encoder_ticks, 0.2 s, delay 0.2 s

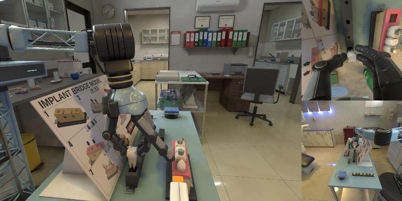R joints -37 92 -87 98 98 85 -63, 773 -119 968, 10 0 -99, 99 2 10, 25, tips 0 -25 175, 30 17 176, 0 24 178, -30 108 170. Torso joints 647. Camera 916 -481 1224, -23 93 -29, 97 23 -1
1630,3099,1055,3163,3164,3015,1333,25,0,-25,175,30,17,176,0,24,178,-30,108,170,647

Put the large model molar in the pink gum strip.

1616,3070,1031,3168,3149,3016,1345,10,0,-18,173,30,16,176,0,13,175,-30,108,170,643
